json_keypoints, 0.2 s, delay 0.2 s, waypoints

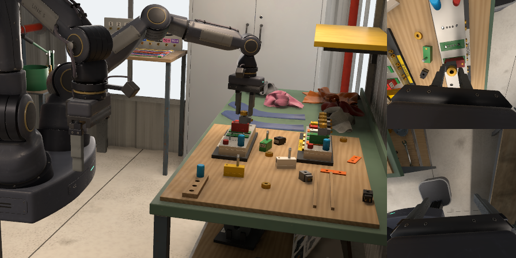R 296 -315 204, 0 0 -100, -8 -100 0, 110. L 574 472 128, 0 0 -100, -95 31 0, 32. Base. Camera 626 -1330 562, -12 96 -27, 99 13 4
{"right": {"points": [296.0, -315.3, 324.2, 301.6, -250.2, 204.4, 290.7, -379.8, 204.1]}, "left": {"points": [573.9, 472.0, 247.5, 549.1, 480.4, 127.5, 598.9, 464.0, 127.5]}, "base": [0.0, 0.0, 0.000]}

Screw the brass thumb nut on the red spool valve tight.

{"right": {"points": [295.7, -315.9, 324.6, 301.3, -250.7, 204.8, 290.4, -380.2, 204.3]}, "left": {"points": [572.3, 472.2, 249.5, 551.1, 456.3, 129.6, 593.0, 487.7, 129.5]}}
